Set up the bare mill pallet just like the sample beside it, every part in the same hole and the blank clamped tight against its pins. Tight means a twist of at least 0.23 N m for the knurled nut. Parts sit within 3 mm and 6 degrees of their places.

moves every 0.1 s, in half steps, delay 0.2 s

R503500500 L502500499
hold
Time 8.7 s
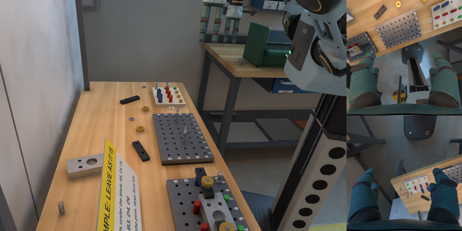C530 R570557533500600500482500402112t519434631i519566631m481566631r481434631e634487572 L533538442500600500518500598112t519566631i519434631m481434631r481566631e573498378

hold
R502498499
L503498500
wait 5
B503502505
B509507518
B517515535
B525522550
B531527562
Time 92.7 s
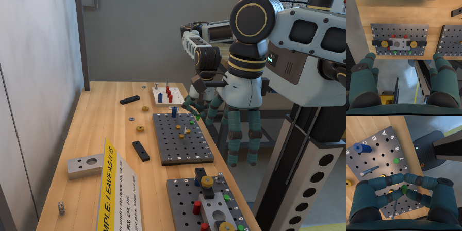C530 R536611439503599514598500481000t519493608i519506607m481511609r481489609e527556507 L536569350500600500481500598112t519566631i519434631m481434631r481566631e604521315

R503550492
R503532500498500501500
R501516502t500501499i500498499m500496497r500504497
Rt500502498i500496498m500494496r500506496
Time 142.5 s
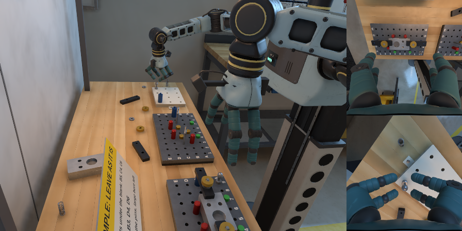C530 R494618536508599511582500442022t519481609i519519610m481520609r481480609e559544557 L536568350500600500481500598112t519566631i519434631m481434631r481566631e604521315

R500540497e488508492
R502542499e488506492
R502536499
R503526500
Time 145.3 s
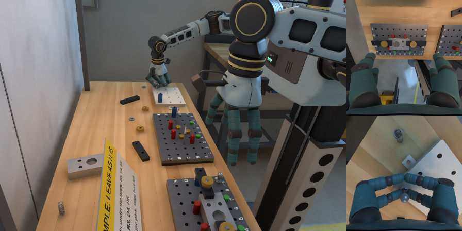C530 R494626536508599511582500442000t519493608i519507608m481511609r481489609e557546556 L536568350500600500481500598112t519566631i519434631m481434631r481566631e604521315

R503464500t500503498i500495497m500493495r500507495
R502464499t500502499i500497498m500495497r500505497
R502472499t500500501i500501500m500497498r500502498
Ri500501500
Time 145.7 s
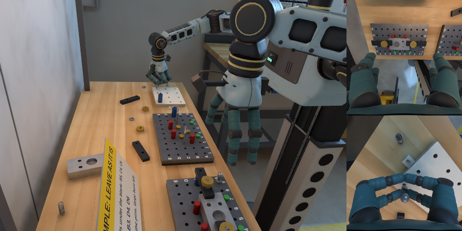C530 R494621536508599511582500442000t519494607i519506608m481511609r481489609e558545557 L536568350500600500481500598112t519566631i519434631m481434631r481566631e604521315

hold
Rt500500499
Rt500502498i500497498m500495497r500505497
Rt500503498i500495497m500493496r500507496
hold
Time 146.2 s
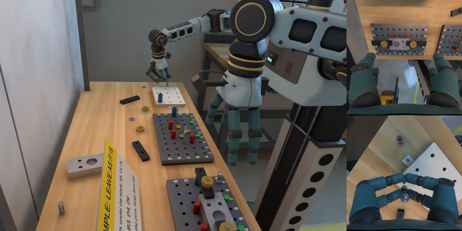C530 R494619536508599511582500442000t519493608i519507608m481511609r481489609e558544557 L536568350500600500481500598112t519566631i519434631m481434631r481566631e604521315

R509490489t500499500i500499500m500498498r500503498
R519482473i500500501
R536482443i500501500
R552486413i500500499
R568492386t500501500i500499499m500496498r500503498
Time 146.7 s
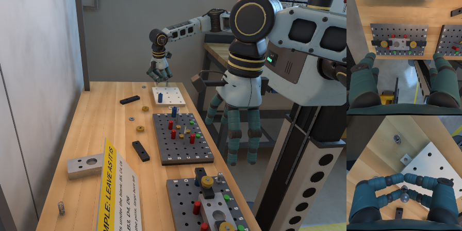C530 R495618534508599511582500442000t519493608i519507608m481511609r481489609e559544557 L536568350500600500481500598112t519566631i519434631m481434631r481566631e604521315

R580496368t500503498i500496497m500494496r500506496
R587498359i500495497m500493495r500507495
R591498354t500501499i500498499m500495497r500505497
R592498352t500500501i500500501m500497498r500502498e452518465
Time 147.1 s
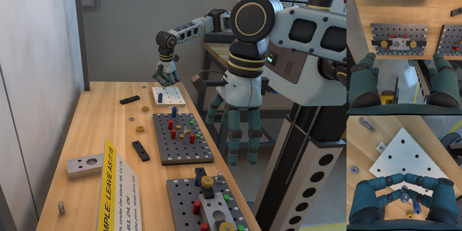C530 R507617514507599512582501442000t519494607i519506607m481511609r481489609e558545557 L536568350500600500481500598112t519566631i519434631m481434631r481566631e604520315

R592500352e441520456
R591500354
R586498360i500500499
R576498377
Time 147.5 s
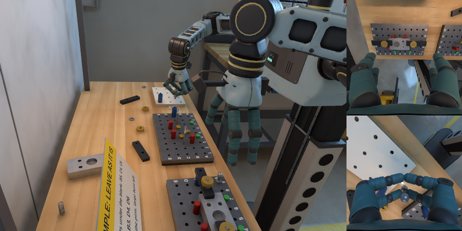C530 R520617491507599512582501442000t519493609i519507608m481511609r481489609e551548551 L536569350500600500481500598112t519566631i519434631m481434631r481566631e604521315

R563500401
R542506435t500501499i500498499r500504498
R526514462t500502498i500496497m500494496r500506496
R513520484t500503498i500495497m500493496r500507496
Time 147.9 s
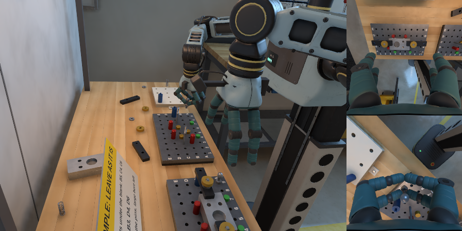C530 R530617474508599512582501442000t519493608i519507608m481511609r481489609e542552542 L536569350500600500481500598112t519566631i519434631m481434631r481566631e604521315

R506524495t500500499i500499500m500498499r500503499
R503518500t500499500i500501500
R503512500
hold
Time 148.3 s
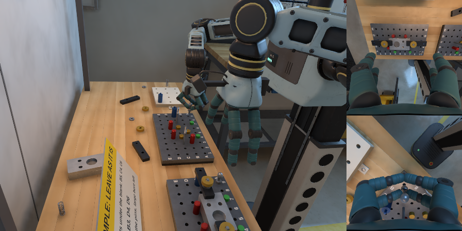C530 R532620472508599511582500442000t519493608i519507608m481511609r481489609e541554540 L536569350500600500481500598112t519566631i519434631m481434631r481566631e604521315

Rt500502499i500497499m500495497r500505497
Rt500503498i500495497m500493495r500507495
Rt500503498
Rt500500501i500501500m500497498r500502498
Ri500501500
R500498503
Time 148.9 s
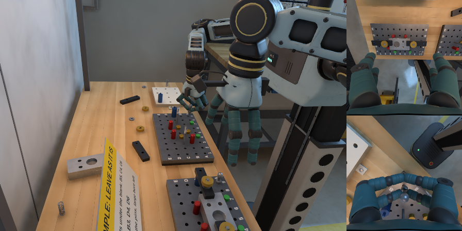C530 R532621472508599511582500442000t519493609i519507608m481511609r481489609e541555540 L536569350500600500481500598112t519566631i519434631m481434631r481566631e604521315

Rt500500499
Rt500502499i500497499m500495497r500505497
Rt500503497i500495497m500493495r500507495
Rt500503498
Rt500499500i500501500m500498498r500503498
Rt500499500i500501500
hold
Rt500501500i500498500m500496498r500504498
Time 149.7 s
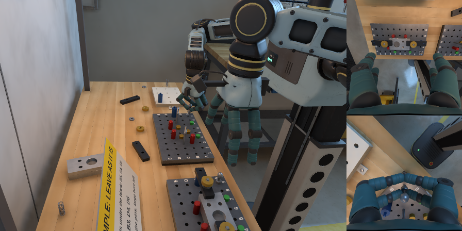C530 R532621472508599511582500442000t519493608i519507608m481511609r481489609e541554540 L536569350500600500481500598112t519566631i519434631m481434631r481566631e604521315

Rt500503499i500496498m500494496r500506496
Rt500503498i500495497m500493495r500507495
Rt500502499i500498499m500495497r500505497
Rt500499500i500501500m500497498r500502498
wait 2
R501504502t500501500i500498499r500504498
R500508500t500503498i500496497m500494496r500506496
R499510498i500495497m500493496r500507496
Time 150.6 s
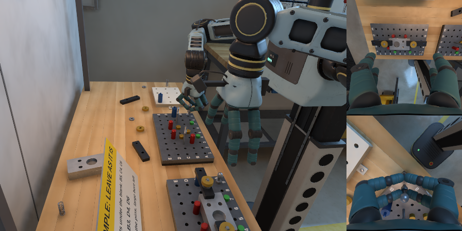C530 R532621472508599511582500442000t519492608i519507608m481511609r481489609e541554540 L536569350500600500481500598112t519566631i519434631m481434631r481566631e604521315

R499508496t500502499i500498499m500495497r500505497
R499508496t500500501i500501500m500498498r500503498
R500506497
R502506499
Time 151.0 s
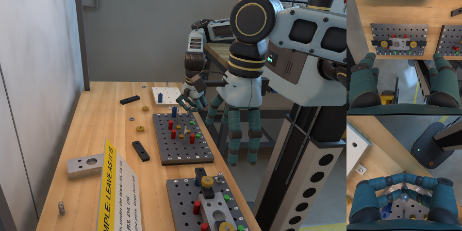C530 R531622471508599511582500442000t519493608i519506607m481511609r481489609e541555539 L536569350500600500481500598112t519566631i519434631m481434631r481566631e604521315

R501506502i500499500
R503504503t500502498i500497498m500495497r500505497
Rt500503498i500495497m500493496r500507496
Rt500503498
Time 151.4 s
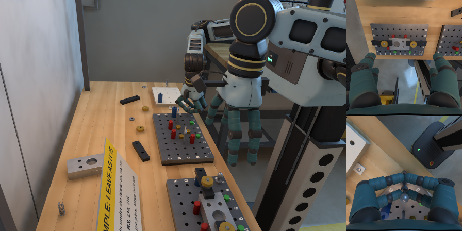C530 R531623471508599511582500442000t519493609i519507608m481511609r481489609e540555539 L536569350500600500481500598112t519566631i519434631m481434631r481566631e604521315

Rt500499500i500500501m500497498r500502498
Rt500499500i500500501m500497498
hold
Ri500500499
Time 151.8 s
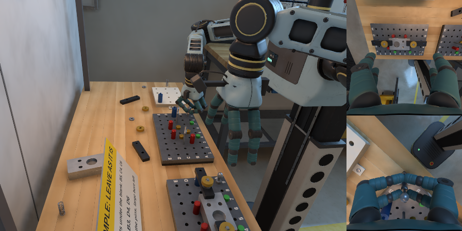C530 R531623471508599511582500442000t519494608i519506607m481511609r481489609e541556539 L536569350500600500481500598112t519566631i519434631m481434631r481566631e604521315

R501502502t500502499i500498498m500495497r500505497
R501506502t500503498i500496497m500493496r500507496
R501508502t500503498i500496497
R501510502t500501499i500498499m500496497r500505497
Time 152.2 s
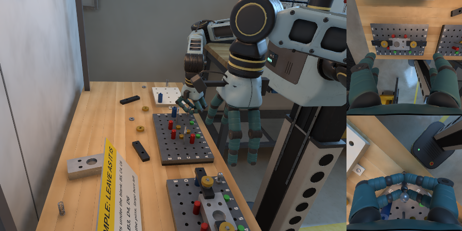C530 R531624471508599511582500442000t519493608i519507608m481511609r481489609e541556539 L536569350500600500481500598112t519566631i519434631m481434631r481566631e604521315

Rt500498500i500502500m500498498r500502498
R501506502t500492501i500508501m500504499r500496499
Rt500489501i500512502m500507500r500492500
Rt500490501i500511501m500508500r500492500
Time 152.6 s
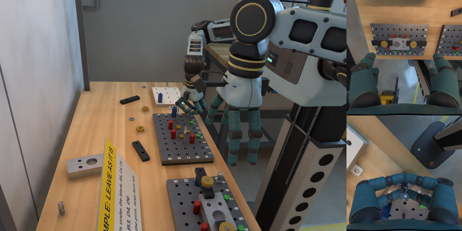C530 R531625471508599511582500442000t519492608i519507607m481511609r481489609e541556539 L536569350500600500481500598112t519566631i519434631m481434631r481566631e604521315

Ri500507501
Rm500503500
hold
hold
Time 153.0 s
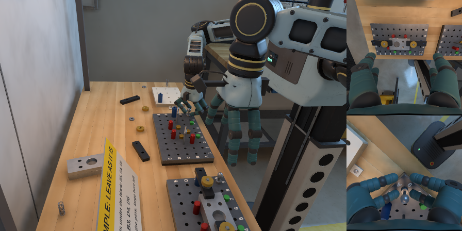C530 R531625471508599511582500442020t519482609i519518609m481518609r481482609e541556539 L536569350500600500481500598112t519566631i519434631m481434631r481566631e604521315

R503488500
R501472502
R498448504
R492430509t500497500i500503500m500502500r500497500
R474432528
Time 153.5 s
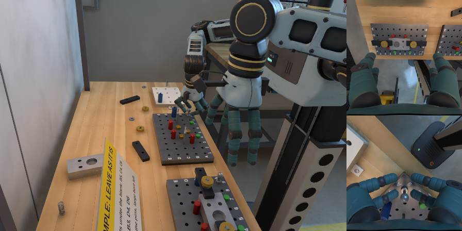C530 R531623471508599511582500442022t519481609i519519609m481519609r481481609e541555539 L536569350500600500481500598112t519566631i519434631m481434631r481566631e604521315

R451446550t500498500
R423468579
R399484603
R386494616e533470538
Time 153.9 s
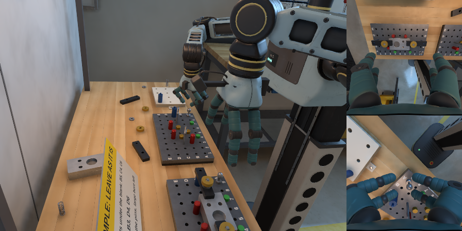C530 R528614474508599511582500442027t519478609i519521609m481521609r481479609e542552542 L536569350500600500481500598112t519566631i519434631m481434631r481566631e604521315

R385498617
R401500603
R424502581
R452510552
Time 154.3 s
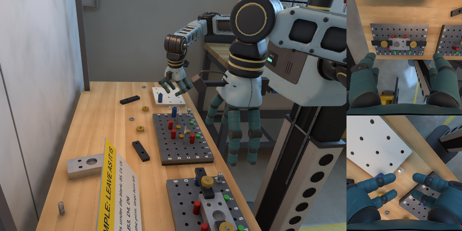C530 R511612490509599511582499442027t519478609i519522609m481521609r481478609e547547549 L536569350500600500481500598112t519566631i519434631m481434631r481566631e604521315

R474516528
hold
R498508504
hold
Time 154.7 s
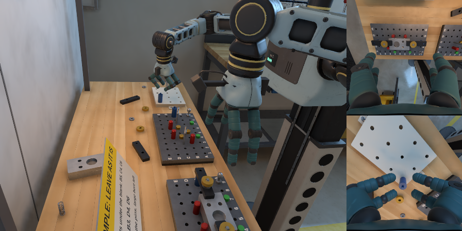C530 R501614501509599511582499442027t519478609i519522609m481521609r481478609e549546550 L536569350500600500481500598112t519566631i519434631m481434631r481566631e604521315

hold
hold
hold
hold
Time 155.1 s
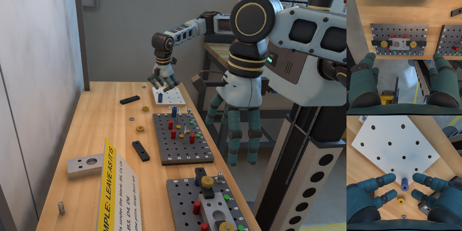C530 R501615501508599511582500442027t519478609i519522609m481521609r481478609e549547550 L536569350500600500481500598112t519566631i519434631m481434631r481566631e604521315

hold
R502504499
R500508497
R499518496
R500528497
R502534499
R503536500
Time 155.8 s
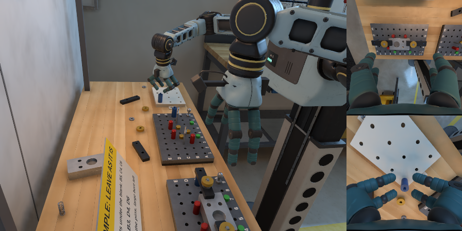C530 R501616501508599511582500442027t519478609i519522609m481521609r481478609e548547549 L536569350500600500481500598112t519566631i519434631m481434631r481566631e604521315

R502530499
R502522499
hold
hold
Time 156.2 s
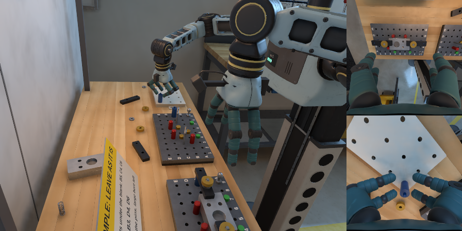C530 R501621501508599511582500442027t519478609i519522609m481521609r481478609e548549548 L536569350500600500481500598112t519566631i519434631m481434631r481566631e604521315

hold
Rt500505500i500495500m500495500r500505500
hold
Rt500505500i500495500r500505500
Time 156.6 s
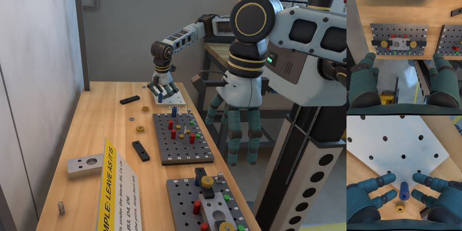C530 R501623500508599511582500442027t519478609i519522609m481521609r481478609e547549548 L536569350500600500481500598112t519566631i519434631m481434631r481566631e604521315

Rt500505500i500495500m500495500r500505500
Rt500505500i500495500m500500501r500505500
Rt500505500i500495500m500501500r500499500
Rt500505500i500495500
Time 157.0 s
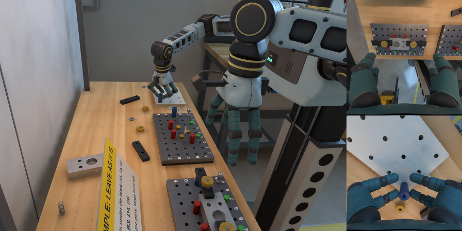C530 R501623500508599511582500442014t519485609i519515609m481516609r481483609e547549548 L536569350500600500481500598112t519566631i519434631m481434631r481566631e604521315

Rt500505500i500495500m500500499r500499499
Rt500505500i500495500
Rt500505500i500495500
Rt500502500i500497500
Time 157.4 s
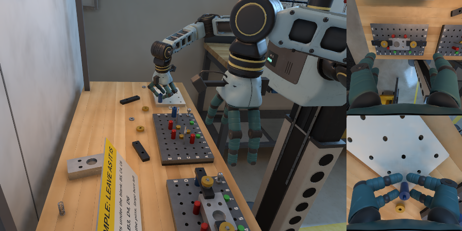C530 R501623500508599511582500442004t519491609i519510609m481518609r481483609e547549548 L536569350500600500481500598112t519566631i519434631m481434631r481566631e604521315

Rt500500498i500498498m500497498r500503498
Ri500499498r500503499
R503496500t500502499i500498498m500496499r500504499
R503490500t500502500
R503478500
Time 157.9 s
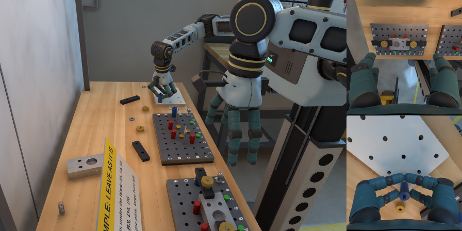C530 R501623500508599511582500442000t519493608i519507608m481517608r481484609e547549548 L536569350500600500481500598112t519566631i519434631m481434631r481566631e604521315

R501468502
R503460500
R503462500
R503472500
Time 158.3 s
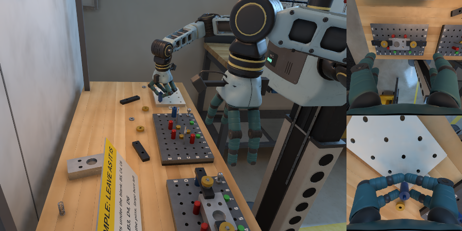C530 R501620500508599511582500442000t519494609i519507609m481516609r481484609e548548549 L536569350500600500481500598112t519566631i519434631m481434631r481566631e604521315

R501484502
R501492502
hold
hold
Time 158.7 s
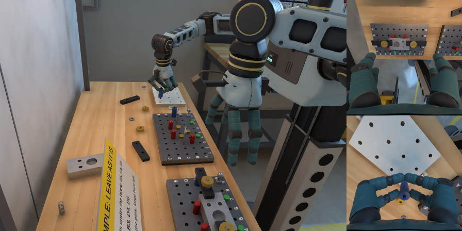C530 R501616500508599511582500442000t519494609i519507609m481516609r481484609e548547549 L536569350500600500481500598112t519566631i519434631m481434631r481566631e604521315

hold
R505488488500496500500
R510474468500492500500
R518448435500484500500
R526426404500476500500
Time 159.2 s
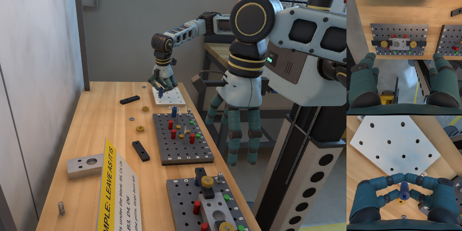C530 R501615500508599511582500442000t519494609i519507609m481516609r481484609e548547549 L536569350500600500481500598112t519566631i519434631m481434631r481566631e604521315

R535410375500468500500
R539408355500464500500e429482421
R543426344500460500500
R545446340500460500500
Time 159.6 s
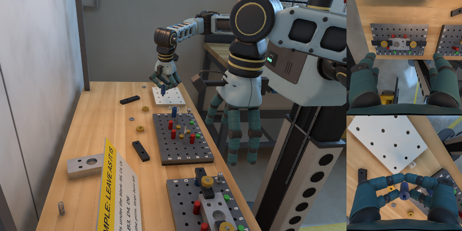C530 R504604485506599512589500454000t519494609i519507609m481516609r481484609e540546542 L536568350500600500481500598112t519566631i519434631m481434631r481566631e604521315

R546470339500458500500
R545484337499458498500
R545494337499458498500
R545498337499460498500
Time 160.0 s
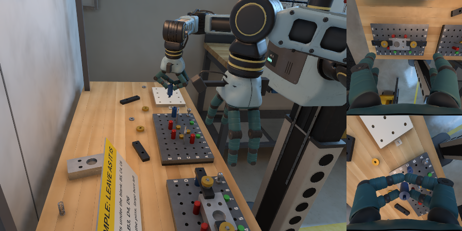C530 R510596463504599514596501471000t519494609i519507609m481516609r481484609e531545529 L536569350500600500481500598112t519566631i519434631m481434631r481566631e604521315

R548502338497460500500
R546506339498460501500
R543522350498462501500
R539540367498466501500
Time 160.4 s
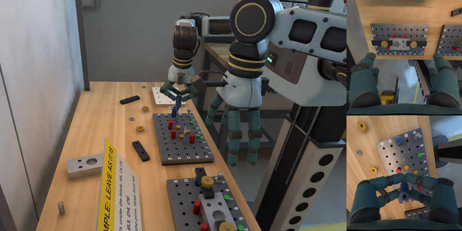C530 R517595435501599515600499496000t519494609i519507609m481516609r481484609e524545500 L536569350500600500481500598112t519566631i519434631m481434631r481566631e604521315

R530564400496474501500
R521582432496480501500
R511590464
R504588486
